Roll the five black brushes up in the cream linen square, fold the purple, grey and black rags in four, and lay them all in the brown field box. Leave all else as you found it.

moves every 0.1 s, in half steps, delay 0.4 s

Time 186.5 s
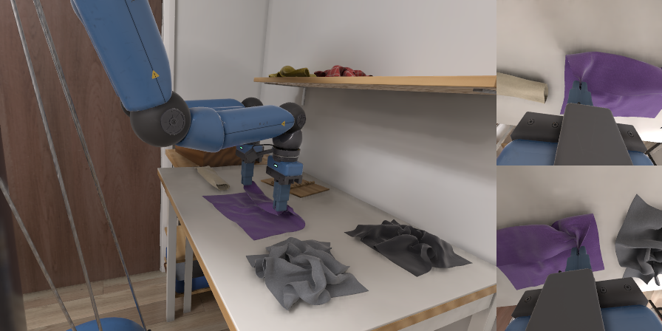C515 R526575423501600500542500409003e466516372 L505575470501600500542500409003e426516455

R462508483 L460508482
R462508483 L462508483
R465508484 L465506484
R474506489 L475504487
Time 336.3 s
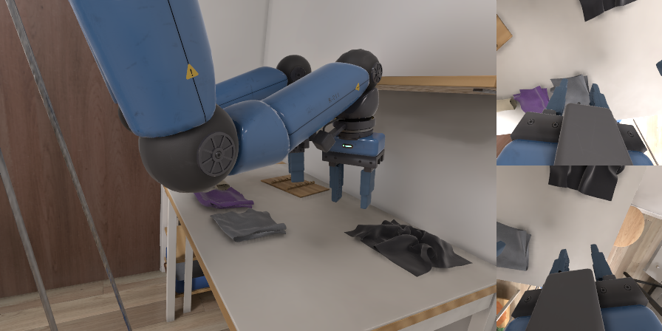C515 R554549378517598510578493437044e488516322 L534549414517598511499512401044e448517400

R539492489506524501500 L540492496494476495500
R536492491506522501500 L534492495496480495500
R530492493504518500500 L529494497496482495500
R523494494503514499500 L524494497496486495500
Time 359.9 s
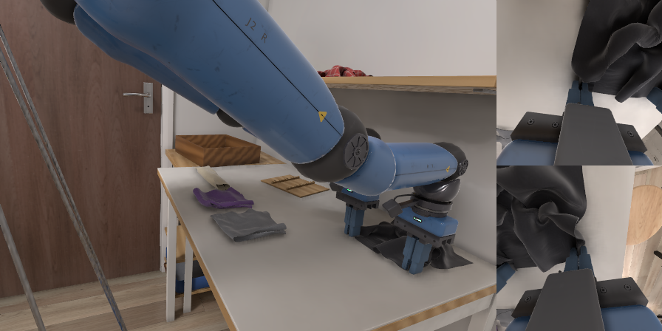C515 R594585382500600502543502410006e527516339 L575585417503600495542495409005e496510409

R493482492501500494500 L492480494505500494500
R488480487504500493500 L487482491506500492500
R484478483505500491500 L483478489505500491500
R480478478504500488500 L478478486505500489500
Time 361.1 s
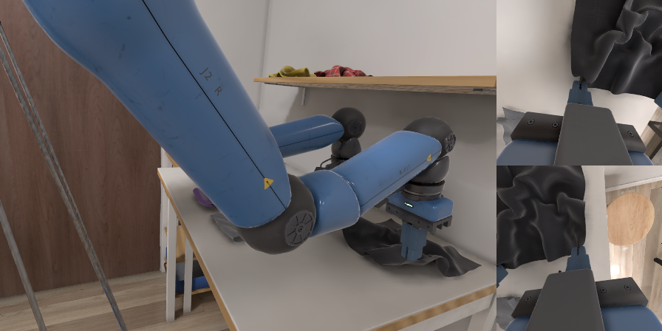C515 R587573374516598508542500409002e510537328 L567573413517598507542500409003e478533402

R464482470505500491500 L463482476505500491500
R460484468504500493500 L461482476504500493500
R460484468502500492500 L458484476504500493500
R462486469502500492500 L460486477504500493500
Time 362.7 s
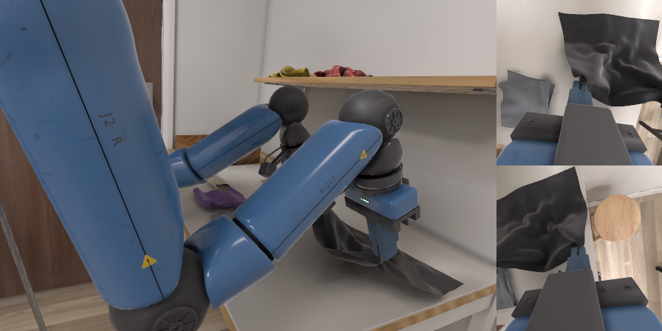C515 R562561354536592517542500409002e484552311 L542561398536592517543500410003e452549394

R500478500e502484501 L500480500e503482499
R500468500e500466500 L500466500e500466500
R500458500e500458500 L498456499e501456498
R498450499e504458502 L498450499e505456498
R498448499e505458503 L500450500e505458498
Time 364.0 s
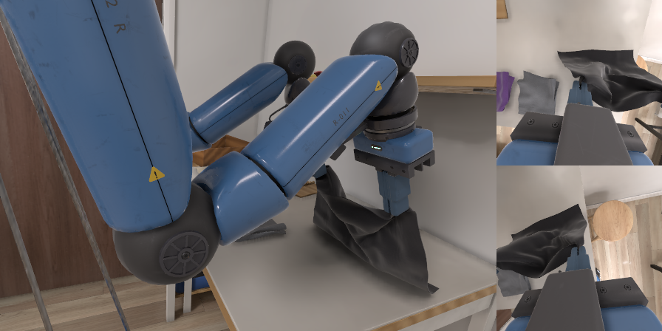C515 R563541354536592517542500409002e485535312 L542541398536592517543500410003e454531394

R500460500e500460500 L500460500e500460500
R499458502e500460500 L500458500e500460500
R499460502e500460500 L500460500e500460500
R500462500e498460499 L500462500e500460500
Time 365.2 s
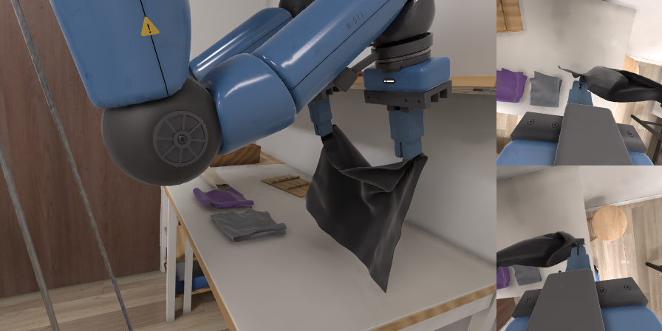C515 R562520354536592517542500409002e484511312 L542520398536592517543500410003e453507394

hold
hold
hold
hold
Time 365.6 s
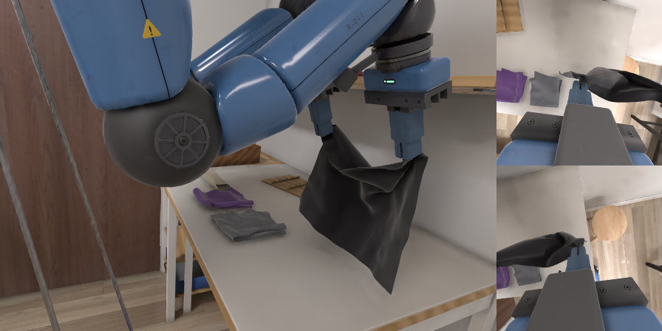C515 R562520354536592517542500409002e484511312 L542520398536592517543500410003e453508394

hold
hold
hold
hold
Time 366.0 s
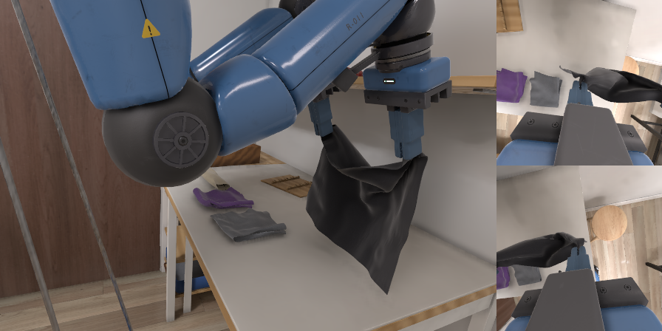C515 R562520354536592517542500409002e484511312 L542520398536592517543500410003e453508394

hold
hold
hold
hold
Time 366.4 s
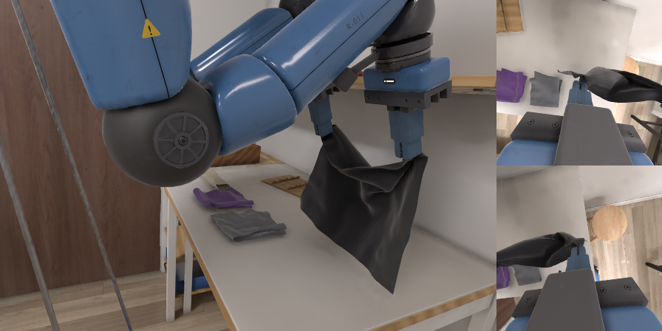C515 R562520354536592517542500409002e484511312 L542520398536592517543500410003e453508394

hold
hold
hold
hold
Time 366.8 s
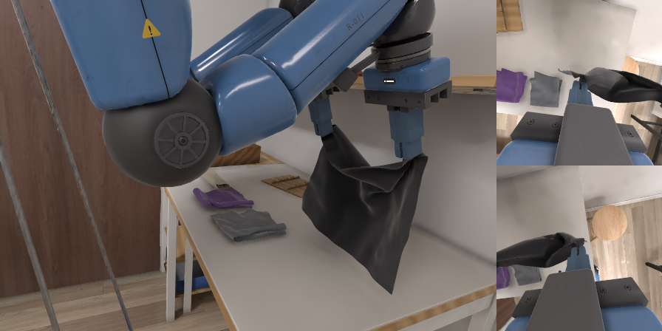C515 R562520354536592517542500409002e484511312 L542520398536592517543500410003e453508394

hold
hold
hold
hold
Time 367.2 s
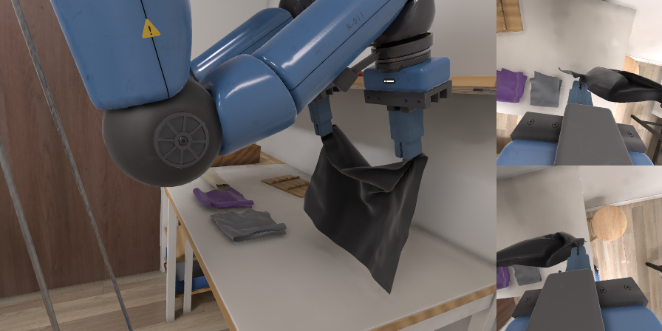C515 R562520354536592517542500409002e484511312 L542520398536592517543500410003e453508394

hold
hold
hold
hold
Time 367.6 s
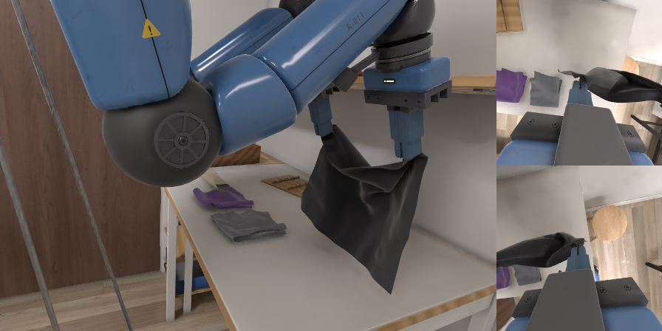C515 R562520354536592517542500409002e484511312 L542520398536592517543500410003e453508394

hold
hold
hold
R494500495 L492500498
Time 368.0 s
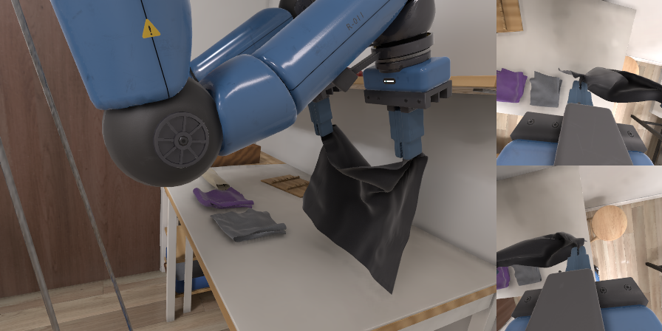C515 R562520354536592517542500409002e484511312 L542520398536592517543500410003e453508394

R485500490 L484500496
R472502484 L472502493
R464502477 L460502491
R459502475 L453502487
R456504473501498498500 L451504486
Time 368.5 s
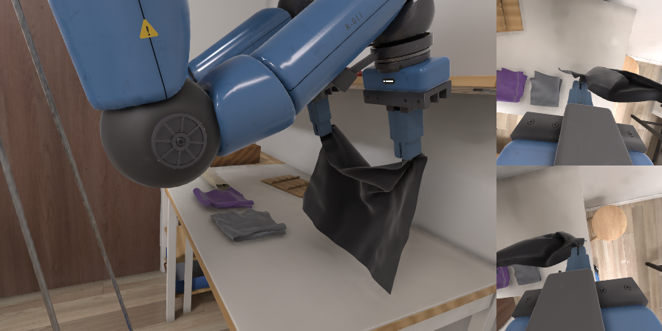C515 R562520354536592517542500409002e484511311 L542520397536592517543500410003e452508394

R457506474 L453504487
R461504476 L455504486
R466502478 L462504487
R468504479 L463504488
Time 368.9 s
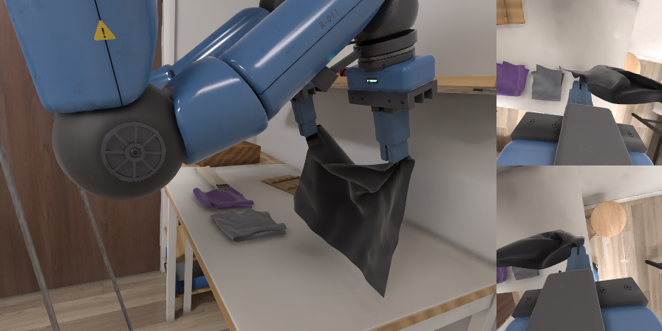C515 R554521349536592517542500409002e477513307 L532521395537591517543500410003e446510394

R465504480 L463504488
R465502480 L462504487
R465502480 L462502487
R466504483 L464502486
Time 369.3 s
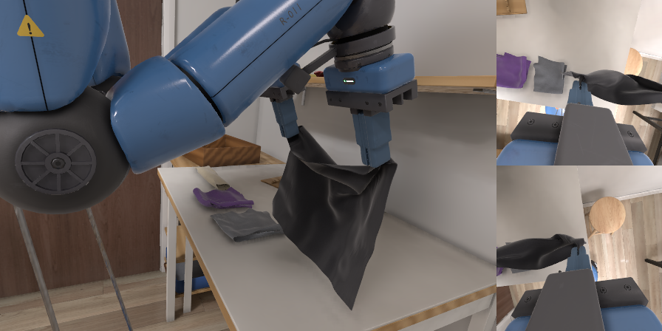C515 R545521344537591518543500410002e468514302 L523521392537591517543500410003e437512394

R471504485 L471502487
R477502488 L475502492
R482502491 L481502493500502500500
R489500495 L488502496
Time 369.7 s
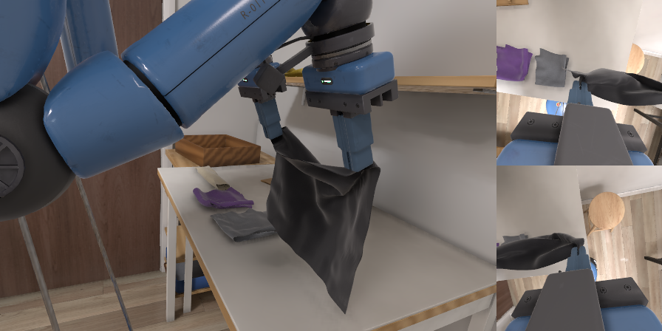C515 R538522339537591518543500410002e460515298 L515522389537591517543500410003e430514394

R495500497 L495500497
hold
L500500500
hold
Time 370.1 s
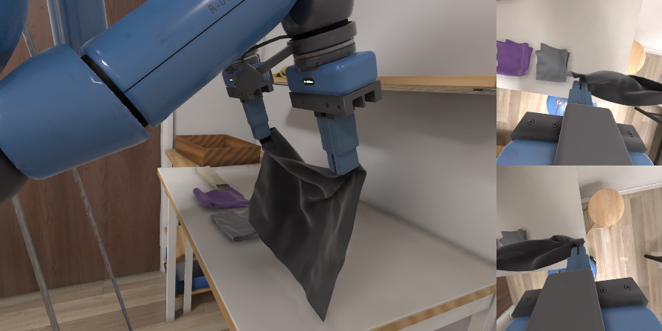C515 R533523337537591518543500410002e454514294 L510523387537591517542500409003e425514395

hold
hold
hold
hold
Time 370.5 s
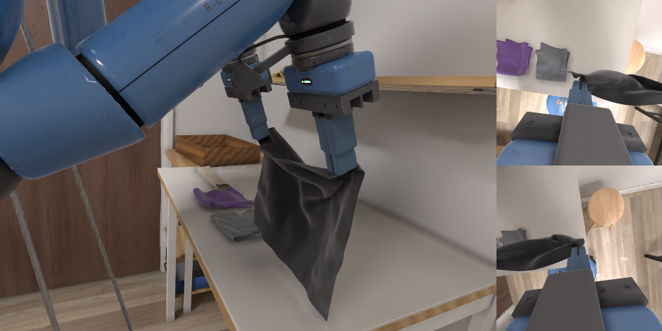C515 R533523337537591518543500410002e453514294 L509523387537591517542500409003e424514395

hold
hold
hold
hold
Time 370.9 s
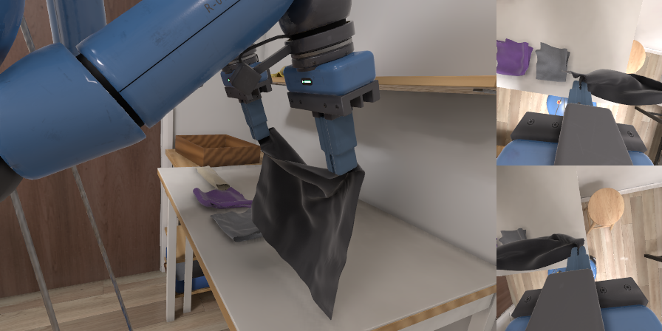C515 R533523337537591518543500410002e453514294 L509523387537591517542500409003e424514395

hold
hold
hold
hold
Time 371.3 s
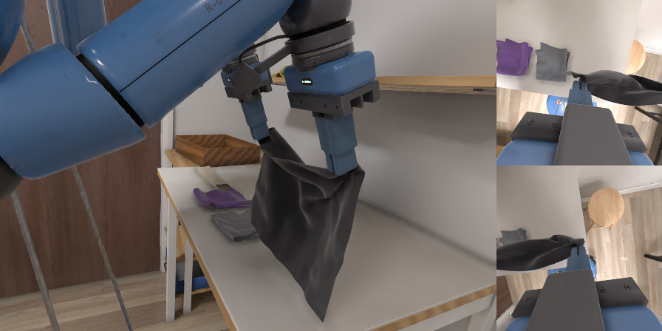C515 R533523337537591518543500410002e453514294 L509523387537591517542500409003e424514395

hold
hold
hold
hold
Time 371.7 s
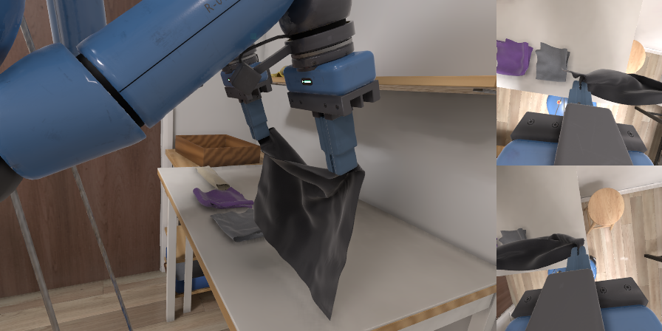C515 R533523337537591518543500410002e453514294 L509523387537591517542500409003e424514395

hold
hold
hold
hold
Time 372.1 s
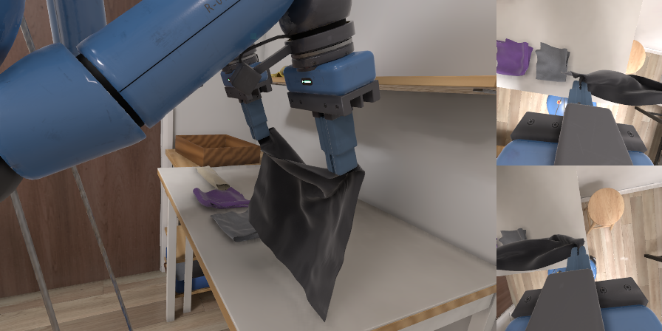C515 R533523337537591518543500410002e453514294 L509523387537591517542500409003e424514395

hold
hold
hold
hold
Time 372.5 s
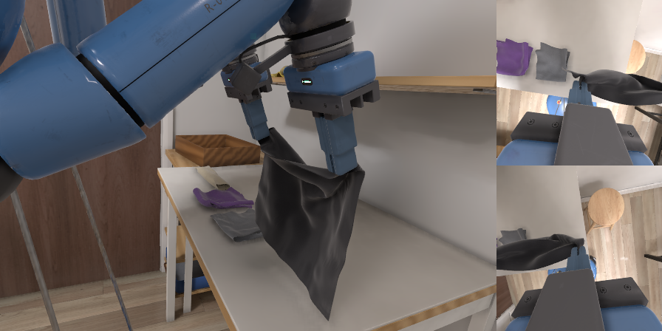C515 R533523337537591518543500410002e453514294 L509523387537591517542500409003e424514395

hold
hold
hold
hold
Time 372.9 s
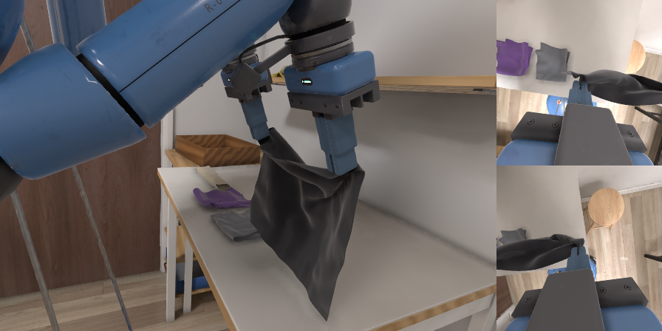C515 R533523337537591518543500410002e453514294 L509523387537591517542500409003e424514395

hold
hold
hold
L500504500
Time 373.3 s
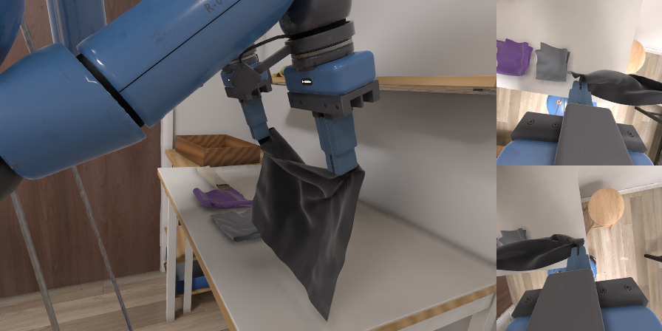C515 R533523337537591518543500410002e453514294 L509523387537591517542500409003e424514395

L500510500
L500516500
R502498501 L501522498
R501498503498502499500 L501526498
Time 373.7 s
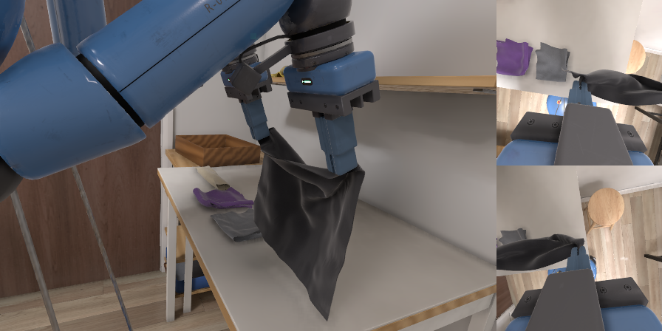C515 R533523337537591518543500410002e453514294 L509523387537591517542500409003e424514395

L501528498
L501528498
R500498500 L501528498
R501498503 L501526498500498500500
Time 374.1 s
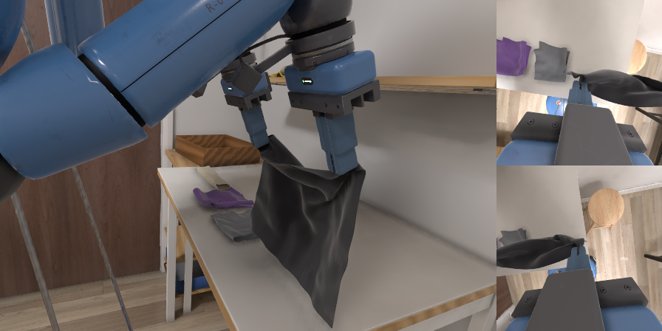C515 R533523337537591517542500409002e454514294 L509527387537591517542500409003e422514396

R501500503 L503524499
R499502502 L502524501
R499500502 L504524502
R498500504 L504522502499500502500
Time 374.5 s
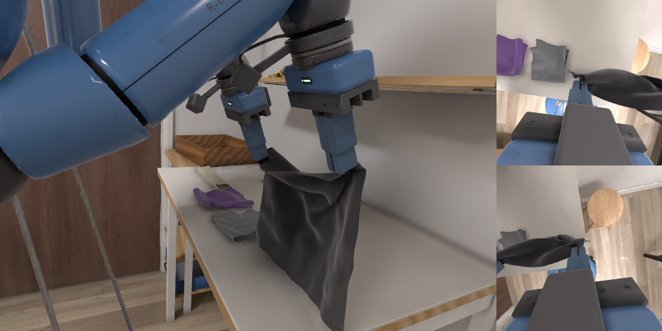C515 R533522337537591517542499409002e454514294 L510533387537591517542500409003e419515397

L504518500
R499500502 L503514499
L502510501
hold
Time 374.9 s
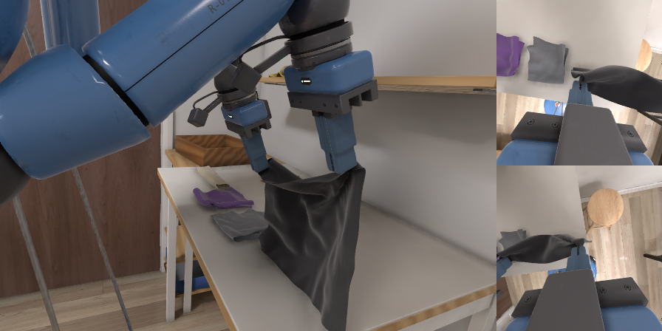C515 R533523338537591517542499409002e454514294 L511539387536592517543500410003e418515397

L500500500
hold
hold
hold
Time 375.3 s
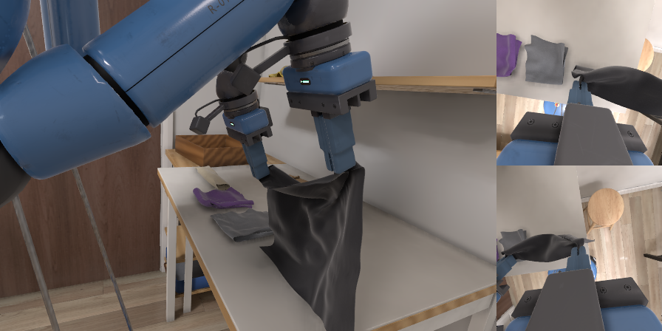C515 R533523338537591517542499409002e454514294 L511542387536592517543500410003e418515397

hold
hold
hold
hold
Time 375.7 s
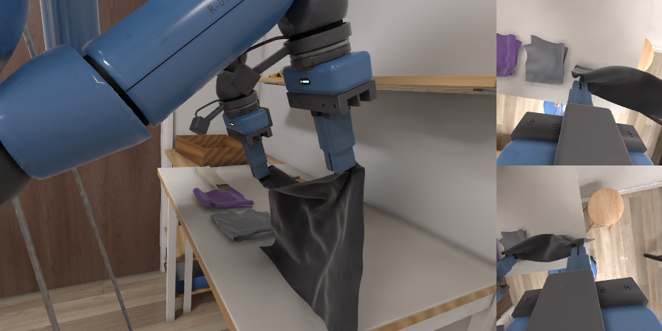C515 R533523338537591517542499409002e454514294 L511542387536592517543500410003e418515397

hold
hold
hold
hold
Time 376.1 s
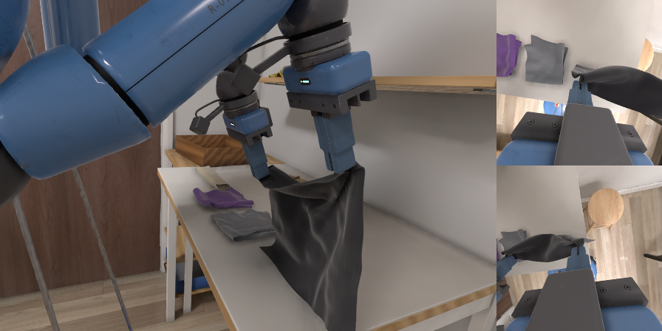C515 R533523338537591517542499409002e454514294 L511542387536592517543500410003e418515397

hold
hold
hold
hold
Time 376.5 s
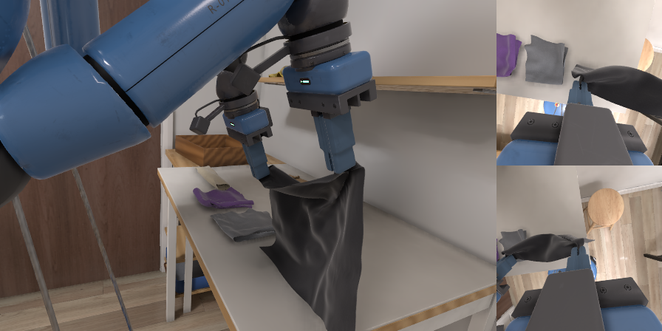C515 R533523338537591517542499409002e454514294 L511542387536592517543500410003e418515397

R499500502 L499496502
R498500504 L499490502
R499500506 L498482504
R499500506501500503500 L499476506499500502500
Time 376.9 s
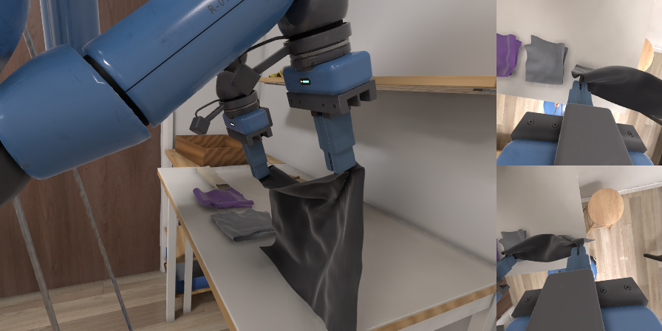C515 R533523338537591517542499409002e454514294 L511542387536592517543500410003e418515397

R498500508 L498476508
R500500509499498502500 L500478509
R501500507 L501482507502502501500
R501500507499500502500 L501488507
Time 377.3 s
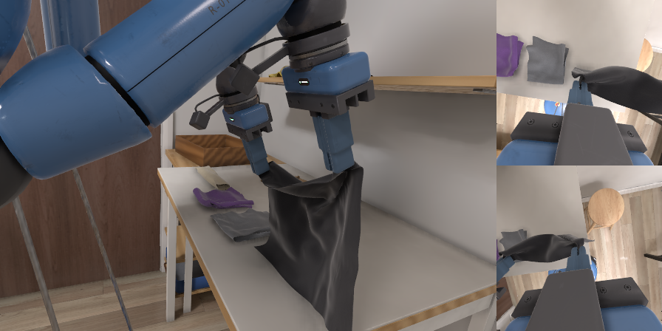C515 R532523339537591517542499409002e455514294 L511540387536592517543500410003e418515397

R505506507 L504496509499500502500
R510510507500500504500 L506502510498500504500
R512516511499500506500 L510506512497500505500
R516522513496500507500 L515510514497500505500
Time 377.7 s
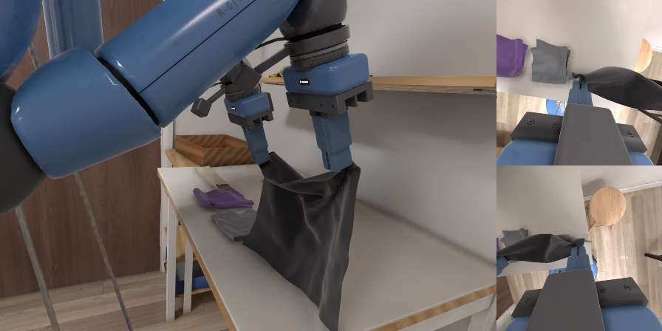C515 R532523341535592517543500409002e456514295 L511535389535592517542501409003e420515397

R519526512496500507500 L519512516497500505500
R520524513497500505500 L520512514496500507500
R522526514497500505500 L520516513498500508500
R524526515497500505500 L523520512499500506500
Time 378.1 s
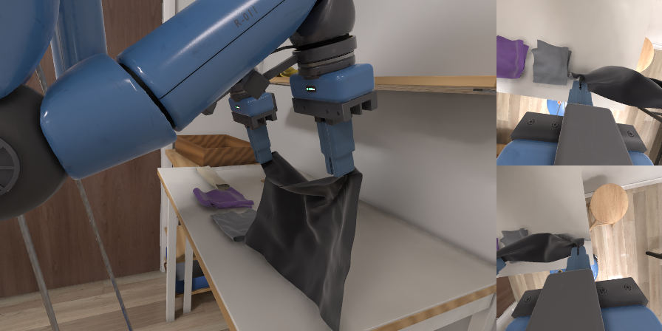C515 R535526343532593516542501409002e459514297 L513535392532594515542500409003e422515396

R527528514497500505500 L527526514497500505500
R531532514496500507500 L530530515497500505500
R533534515496500507500 L530532515496500507500
R535534515497500505500 L533534515496500507500
